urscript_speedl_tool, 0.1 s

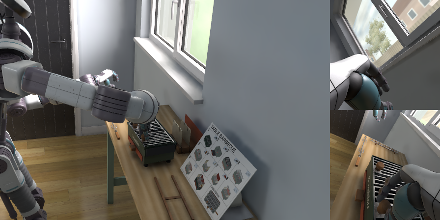R -45 894 1555, 0 100 1, 3 -1 100, 0, tips 5 45 153, 39 73 154, 9 55 87. L -291 868 2216, 39 69 61, -36 73 -59, 24, tips 22 -36 153, 30 -80 155, 6 -81 155. Base. Camera 1053, 3 43 90, 100 -7 0

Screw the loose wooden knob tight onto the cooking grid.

speedl(in_tool([0.000, 0.000, 0.000, 0.00, 0.00, 0.00]), a=5) # right
rq_move(255) # right
set_thumb([0.013, -0.002, -0.009]) # right
set_index([-0.013, 0.012, -0.008]) # right
set_middle([0.000, 0.000, 0.000]) # right
speedl(in_tool([0.000, 0.000, 0.000, 0.00, 0.00, 0.00]), a=5) # left
rq_move(202) # left
set_thumb([0.000, 0.000, 0.000]) # left
set_index([0.000, 0.000, 0.000]) # left
set_middle([0.000, 0.000, 0.000]) # left
set_base([0.000, 0.000, 0.00])
